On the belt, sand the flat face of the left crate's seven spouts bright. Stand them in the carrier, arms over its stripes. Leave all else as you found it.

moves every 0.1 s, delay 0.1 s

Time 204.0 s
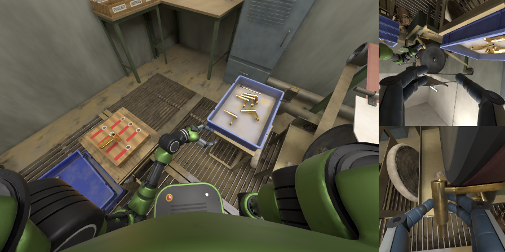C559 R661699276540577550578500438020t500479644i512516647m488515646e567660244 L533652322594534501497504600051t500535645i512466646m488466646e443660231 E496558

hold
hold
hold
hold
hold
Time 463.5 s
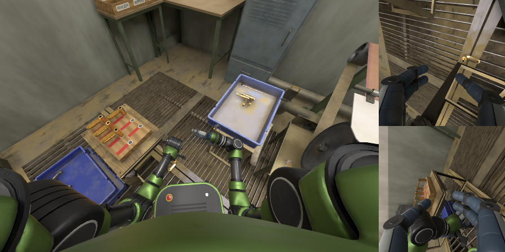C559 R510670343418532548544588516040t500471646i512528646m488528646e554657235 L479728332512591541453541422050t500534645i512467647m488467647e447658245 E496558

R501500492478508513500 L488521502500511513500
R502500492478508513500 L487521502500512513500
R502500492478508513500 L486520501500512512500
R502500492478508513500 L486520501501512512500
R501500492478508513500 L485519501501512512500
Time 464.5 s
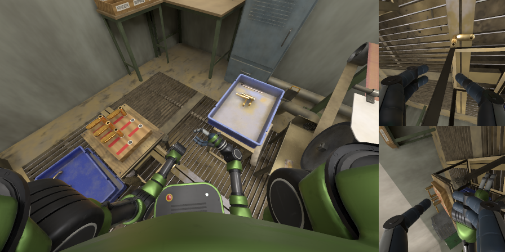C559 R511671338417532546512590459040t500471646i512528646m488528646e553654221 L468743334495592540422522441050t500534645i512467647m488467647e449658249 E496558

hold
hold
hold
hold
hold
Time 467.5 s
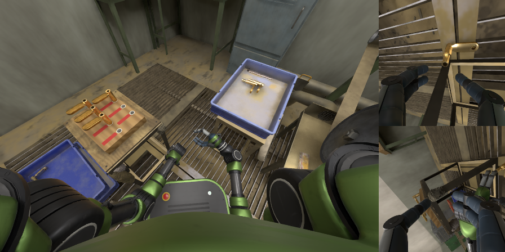C557 R508669340417532546509589456040t500471646i512528646m488528646e550651222 L464741336495592540421521443050t500534645i512467647m488467647e446656252 E496558

hold
hold
hold
L499509502
L498519504501500501500
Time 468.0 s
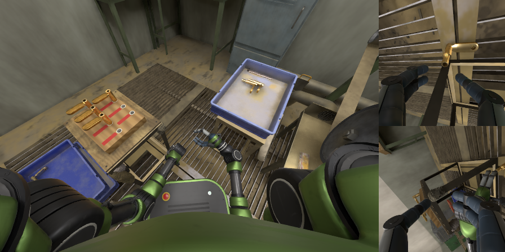C557 R508669340417532546509589456040t500471646i512528646m488528646e550651222 L464742336495592540421520443050t500534645i512467647m488467647e446656251 E496558

L497528506
L498531506
L499530506
L499528504
L499523503
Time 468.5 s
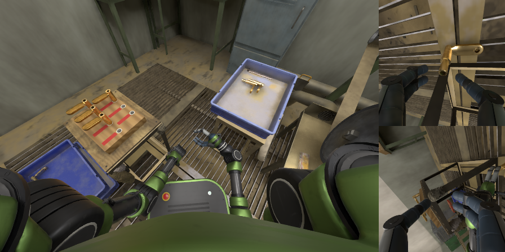C557 R508669340417532546509589456040t500471646i512528646m488528646e550651222 L463752338494591541421520443050t500534645i512467647m488467647e449655257 E496558

L499518502
L500512501
L500508501
hold
hold
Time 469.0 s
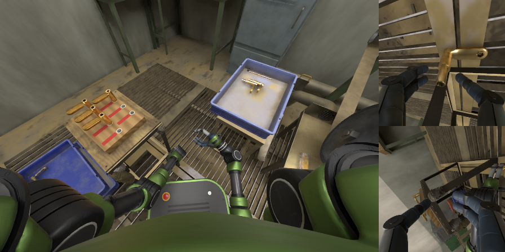C557 R508669340417532546509589456040t500471646i512528646m488528646e550651222 L463758339494591541421520443050t500534645i512467647m488467647e451654263 E496558

L500500500
hold
hold
hold
hold
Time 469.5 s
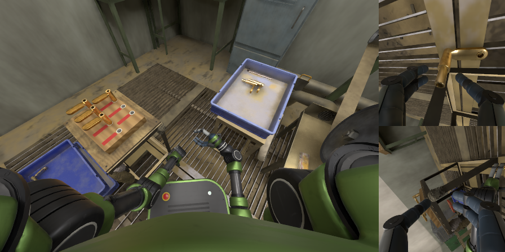C557 R508669340417532546509589456040t500471646i512528646m488528646e550651222 L463759339494591541421520443050t500534645i512467647m488467647e451653263 E496558

hold
hold
hold
hold
hold
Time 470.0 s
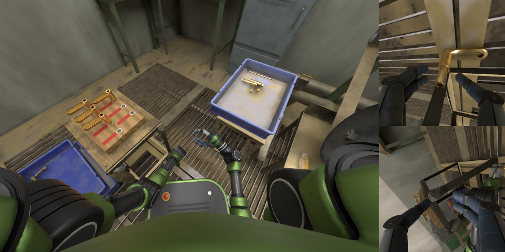C557 R508669340417532546509589456040t500471646i512528646m488528646e550651222 L463759339494591541421520443050t500534645i512467647m488467647e451653263 E496558

hold
hold
hold
L500499499t500496500i500505500m500505500
Lt500495500i500506500m500506500
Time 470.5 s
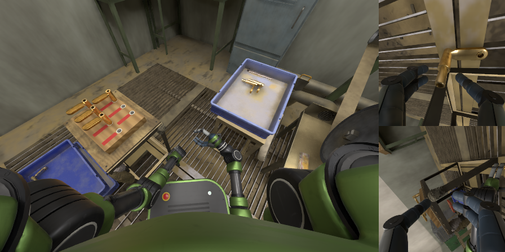C557 R508669340417532546509589456040t500471646i512528646m488528646e550651222 L463759339494591541421520443050t500534645i512467647m488467647e451653263 E496558

L501499498t500495500i500506500m500506500
Lt500495500i500506500m500506500
L501499499t500495500i500506500m500506500
Lt500495500i500506500m500506500
Lt500495500i500506500m500506500
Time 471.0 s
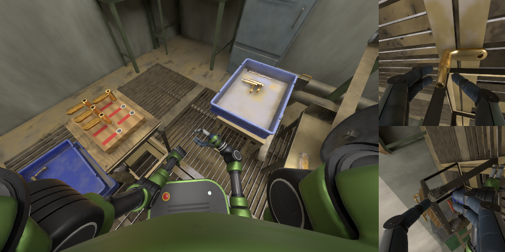C557 R508669340417532546509589456040t500471646i512528646m488528646e550651222 L464758338494591541421520443033t500526646i512476647m488476647e451654263 E496558

Lt500495500i500506500m500506500
Lt500495500i500506500m500506500
Lt500495500i500506500m500506500
Lt500495500i500506500m500506500
Lt500495500i500506499m500506499
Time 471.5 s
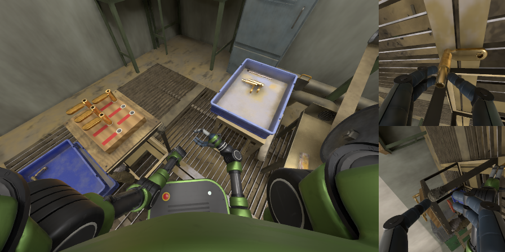C557 R508669340417532546509589456040t500471646i512528646m488528646e550651222 L464758338494591541421520443017t500519645i512485647m488485647e451654263 E496558

Lt500495500i500506499m500501499
Lt500500499i500506500
Lt500501499i500505500
Li500505500
Lt500487495i500507496m500510496
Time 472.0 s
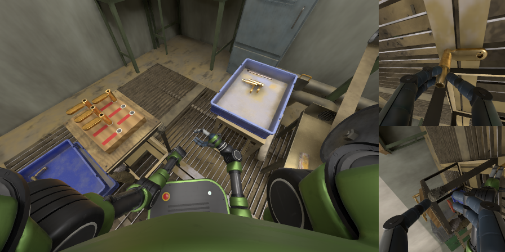C557 R508669340417532546509589456040t500471646i512528646m488528646e550651222 L464758338494591541421520443012t500517645i512493647m488485647e451654263 E496558

Lt500475489i500514492m500518492
Lt500476489i500514492m500519492
hold
Lt500479490
Lm500520491
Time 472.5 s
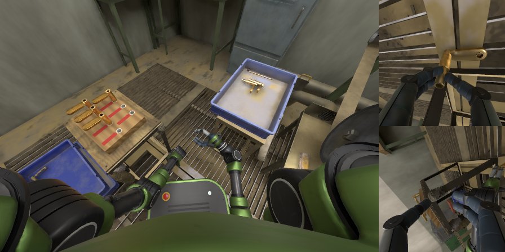C557 R508669340417532546509589456040t500471646i512528646m488528646e550651222 L464759338494591540421520443006t500513644i512494646m488486647e451654263 E496558

L500498501500500500500
hold
hold
hold
Lt500480490i500510495m500521491
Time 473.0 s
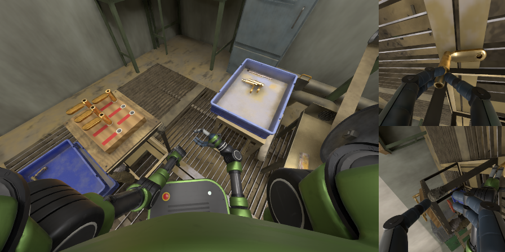C557 R508669340417532546509589456040t500471646i512528646m488528646e550651222 L464758338494591540421520443002t500512644i512501642m488485647e451653263 E496558

Lt500481490i500507496m500524489
Lt500483492i500505498m500523490
Lt500486494i500502499m500521491
Li500502499
Lt500490496i500499500m500517493
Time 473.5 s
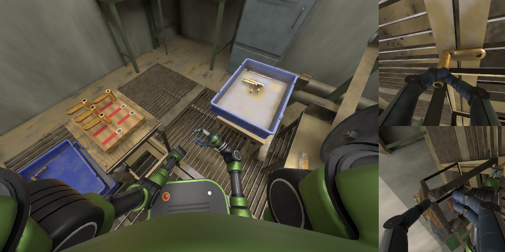C557 R508669340417532546509589456040t500471646i512528646m488528646e550651222 L464758339494591540421520443001t500511644i512504641m488484647e451653263 E496558

hold
hold
Lm500518493
Lt500486494i500503499m500520492
Lt500483492i500506497m500523490
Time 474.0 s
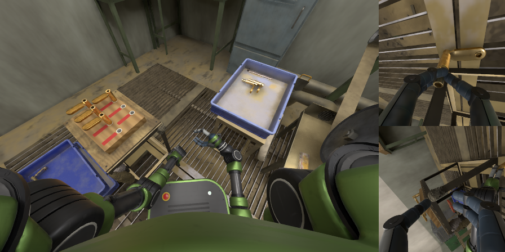C557 R508669340417532546509589456040t500471646i512528646m488528646e550651222 L464758339494591540421520443001t500512644i512502642m488484647e451653263 E496558

Lt500482491m500524489
Li500506497
Lt500486494i500503499m500522491
Lt500491497i500499501m500519493
hold
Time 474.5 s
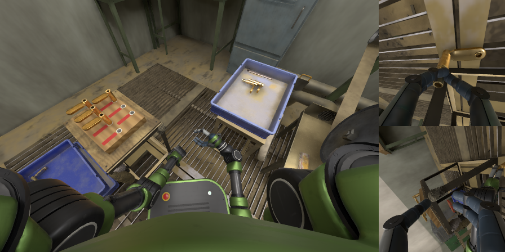C557 R508669340417532546509589456040t500471646i512528646m488528646e550651222 L464758339494591540421520443000t500511644i512504642m488484647e451653263 E496558

Lt500490496
Lm500518492
hold
hold
hold
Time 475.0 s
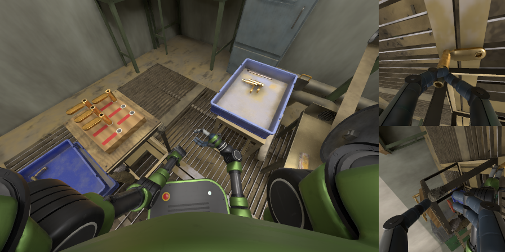C557 R508669340417532546509589456040t500471646i512528646m488528646e550651222 L464758339494591540421520443001t500512645i512503642m488484647e451653263 E496558

hold
hold
hold
hold
hold
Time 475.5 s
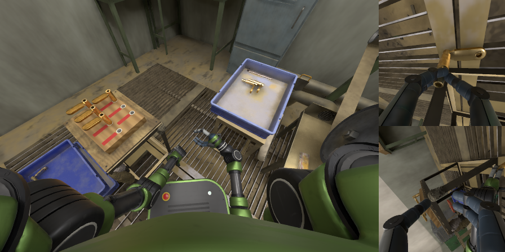C557 R508669340417532546509589456040t500471646i512528646m488528646e550651222 L464758339494591540421520443001t500512645i512503642m488484647e451653263 E496558

hold
hold
hold
hold
hold
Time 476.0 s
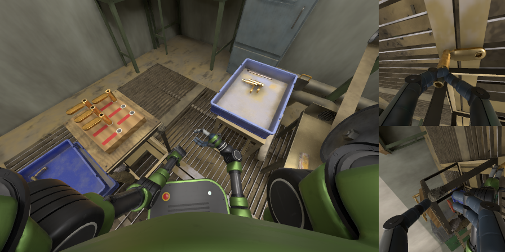C557 R508669340417532546509589456040t500471646i512528646m488528646e550651222 L464758339494591540421520443001t500512645i512503642m488484647e451653263 E496558

hold
hold
hold
hold
Lt500490496m500519491
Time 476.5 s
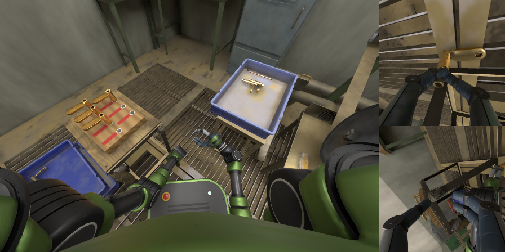C557 R508669340417532546509589456040t500471646i512528646m488528646e550651222 L464758339494591540421520443001t500512645i512503642m488484647e451653263 E496558

hold
hold
L499496500
L500492500
L501485499
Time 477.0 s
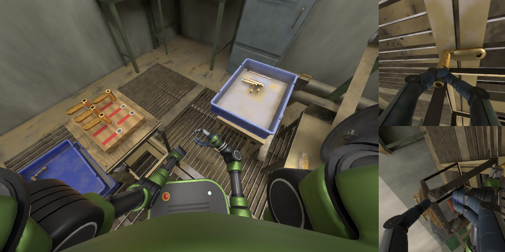C557 R508669340417532546509589456040t500471646i512528646m488528646e550651222 L463758338494591540421520443001t500512645i512503642m488484647e451653263 E496558

L504479497t500487494i500503498m500521490
L506474495t500483492i500505497m500523489
L509471493t500480490i500507496m500525488
L510473492t500477488i500508495m500527487
L510477493t500474486i500509494m500529485
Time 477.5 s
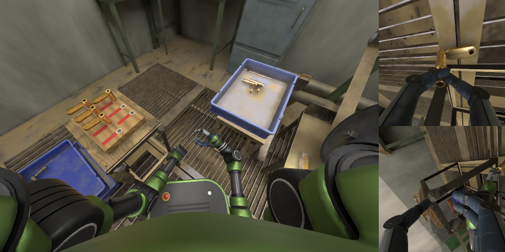C557 R508669340417532546509589456040t500471646i512528646m488528646e550651222 L465750337494591540421520443000t500512645i512505641m488486646e449655257 E496558

L507484495t500473485i500510494m500530484
Li500510494m500531484
hold
hold
hold
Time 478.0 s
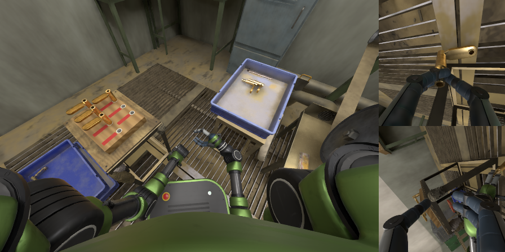C557 R508669340417532546509589456040t500471646i512528646m488528646e550651222 L468746336494591540421520443000t500511644i512507640m488485646e448655254 E496558

hold
hold
L500499499
L500500499
hold
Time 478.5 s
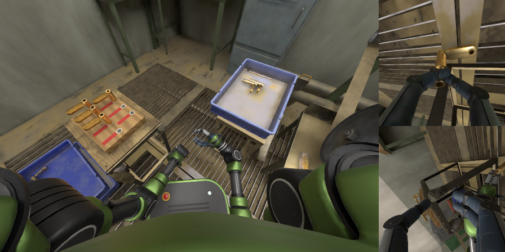C557 R508669340417532546509589456040t500471646i512528646m488528646e550651222 L468746335494591540421520443000t500511644i512507640m488485646e448655254 E496558

L500499500
hold
hold
hold
hold
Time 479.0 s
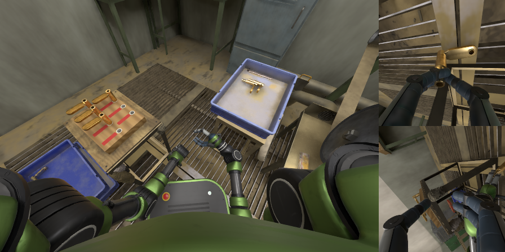C557 R508669340417532546509589456040t500471646i512528646m488528646e550651222 L468746336494591540421520443000t500511644i512507640m488485646e448655254 E496558

hold
hold
hold
hold
hold
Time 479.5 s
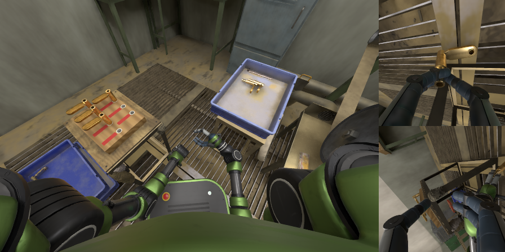C557 R508669340417532546509589456040t500471646i512528646m488528646e550651222 L468746336494591540421520443000t500511644i512507640m488485646e448655254 E496558

hold
hold
hold
hold
hold
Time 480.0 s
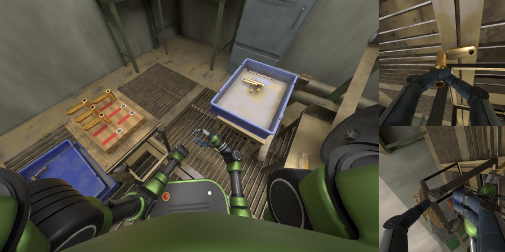C557 R508669340417532546509589456040t500471646i512528646m488528646e550651222 L468746336494591540421520443000t500511644i512507640m488485646e448655254 E496558

hold
hold
hold
hold
Lm500532483
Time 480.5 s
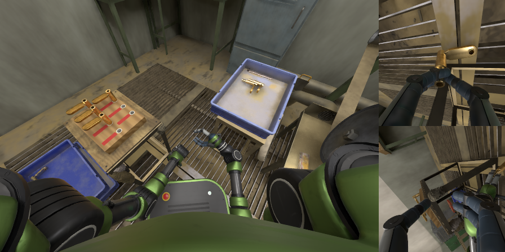C557 R508669340417532546509589456040t500471646i512528646m488528646e550651222 L468746336494591540421520443000t500511644i512507640m488485646e448655254 E496558

hold
hold
hold
hold
hold
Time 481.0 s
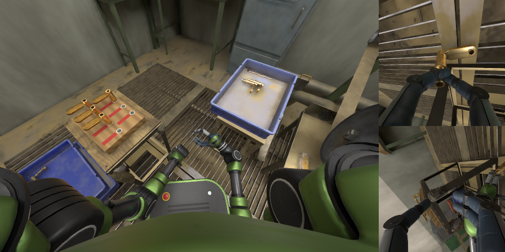C557 R508669340417532546509589456040t500471646i512528646m488528646e550651222 L468746336494591540421520443000t500511644i512507640m488485646e448655254 E496558

R500496500e500497500 L500495500e499497499
R500490500e500491500 L500489499e499491499
R500481500e500482500 L500480499e499482499
R500473499e500475500 L500472499e499475498
R500466499e500471499 L500465500e498472497
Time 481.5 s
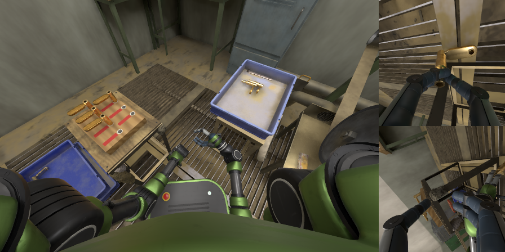C559 R510671337417532546509589456040t500471646i512528646m488528646e552655219 L470749332494591540421520443000t500511644i512507640m488485646e450659251 E496558

R500465499e500471499 L500464500e498471497
R500466499e500471500 L500465500e499472498
R500470499e500471500 L500469500e500471499
R500471499e500471501 L500470500e500471500
R500471500e500471501 L500470500e500471500
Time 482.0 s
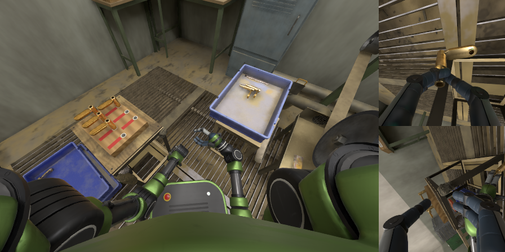C558 R508664334418532547509589455040t500471646i512528646m488528646e549650215 L467742329495591540420520444000t500511644i512507640m488485646e446654248 E496558

R500471500e500471501 L500470500e500471500
R500470500e500471501 L500469500e499471499
R500470499e500471500 L500469499e499471499
R500471499e500471500 L500469499e500471499
R500471499e500471500 L500470499e500471499
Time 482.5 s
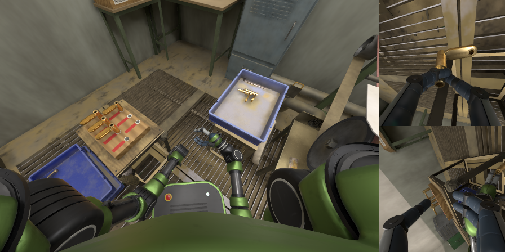C558 R507666336418532547509589455040t500471646i512528646m488528646e547652217 L466744331495591540420520444000t500511644i512507640m488485646e445656249 E496558

R500472499e500471501 L500471500e500471500
R500476499e500471501 L500475500e501471502
R500483499e500478502 L500482500e501477503
R500491500
hold
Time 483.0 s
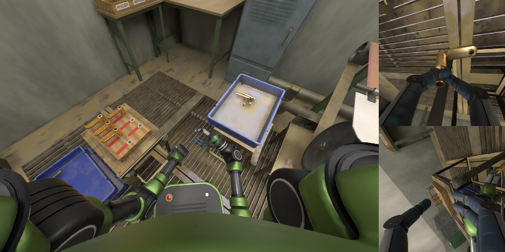C559 R511670338417532546510589456040t500471646i512528646m488528646e553654220 L470747333494591540421520442000t500511644i512507640m488485646e451657251 E496558

hold
hold
hold
hold
hold
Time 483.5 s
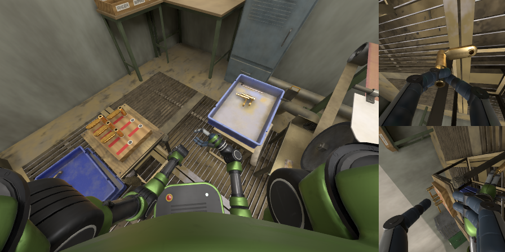C559 R511671338417532546510589456040t500471646i512528646m488528646e553654220 L470748333494591540421520442000t500511644i512507640m488485646e451657252 E496558

hold
hold
hold
hold
hold
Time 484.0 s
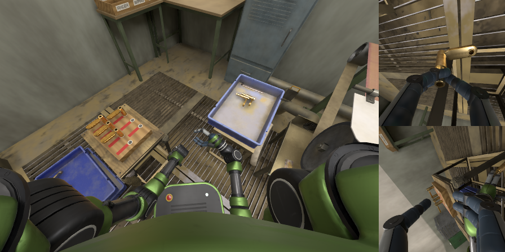C559 R511671338417532546510589456040t500471646i512528646m488528646e553654220 L470748333494591540421520442000t500511644i512507640m488485646e451657251 E496558

hold
hold
hold
hold
hold
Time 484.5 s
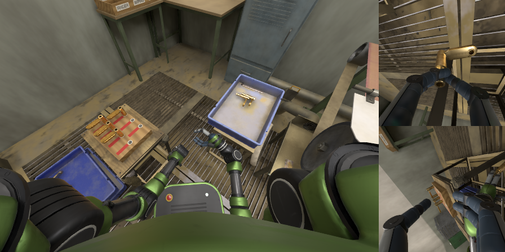C559 R511671338417532546510589456040t500471646i512528646m488528646e553654220 L470748333494591540421520442000t500511644i512507640m488485646e451657251 E496558

hold
hold
hold
hold
hold
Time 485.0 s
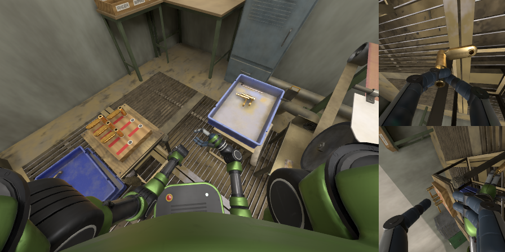C559 R511671338417532546510589456040t500471646i512528646m488528646e553654220 L470748333494591540421520442000t500511644i512507640m488485646e451657251 E496558

hold
hold
R503510501497501502500 L504493498500500498500
R507522504493502504500 L509488497500499495500
R512538507488504506500 L517481499500498493500
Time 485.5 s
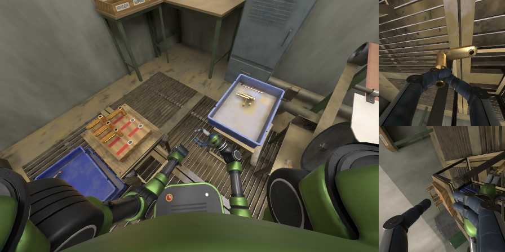C559 R512672338417532546509589454040t500471646i512528646m488528646e553654220 L471748333495591540421521442000t500511644i512507640m488485646e451657251 E496558

R515548508485505507500 L526476502499496492500
R517555507483507508500 L532474505499496491500
R518558505482507509500 L536474505499495491500
R518559502481508510500 L538476504499495491500t500474486m500532482
R517559499481508511500 L539476503499495491500
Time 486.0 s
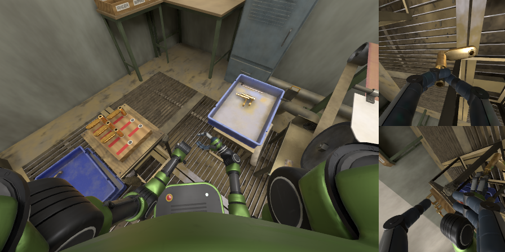C559 R517691341417532545496578437040t500471646i512528646m488528646e552655225 L481740334503592539427529438000t500511644i512507640m488485646e451657251 E496558

R516558496481508511500 L539477502499495491500
R515557493482508511500 L540477501499495491500
R513556489482507512500 L540478500498495492500
R511556485482507513500 L540479498498495492500
R511556481482506513500 L540479497498495492500
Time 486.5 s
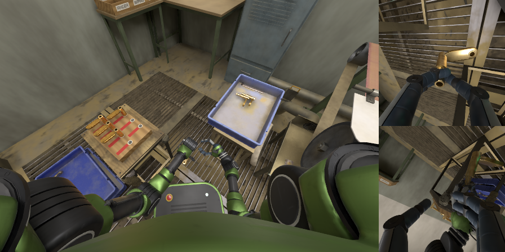C559 R523714339416530546478558422040t500471646i512528646m488528646e551656231 L497732335510592538435535433000t500512645i512507640m488486646e455657255 E496558

R511555479483506512500 L539480495498495492500
R512547480484505511500 L535481495498496493500
R512538484486504508500 L529484495498497494500
R509524490491502505500 L519489496
hold
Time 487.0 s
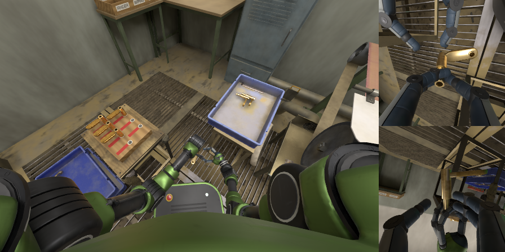C559 R528732332415527546465536414040t500471646i512528646m488528646e552658238 L510725333516592537442539429000t500512645i512507640m488485646e459656258 E496558

R502504498498500501500
L502497499500500499500
hold
hold
hold
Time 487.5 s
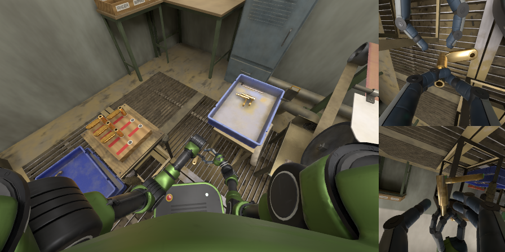C559 R529735331415527545464533413040t500471646i512528646m488528646e552658240 L512724333517592536443539428000t500512645i512507640m488486646e459655258 E496558

hold
hold
R495504503501499503500
R489508506501499506500
R483510509502498508500
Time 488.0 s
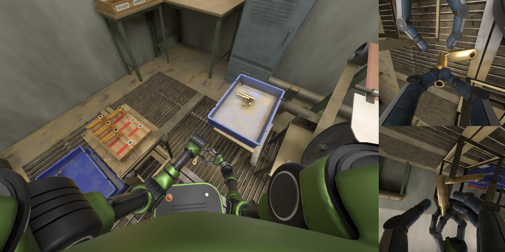C559 R528735332414525545464533413040t500471646i512528646m488528646e552658241 L512724333517592536443539428000t500512645i512507640m488486646e459655258 E496558

R479510511501499508500
R477508512
R477506511
R481504509
R486502506
